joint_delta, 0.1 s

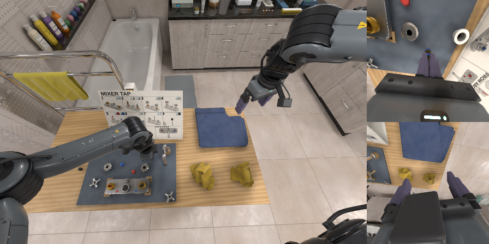R joints -24 131 25 116 -67 30 140, 421 -372 1205, 0 0 -100, 0 -100 0, 94. L joints 88 14 -115 89 -65 -2 57, 465 59 928, 0 0 -100, 95 -32 0, 7. Torso joints 759. Base. Camera 221 -23 1634, 46 -17 -87, -35 -94 0

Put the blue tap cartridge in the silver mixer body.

R501501500500500501500500 L529550516598475489561493 B500500500
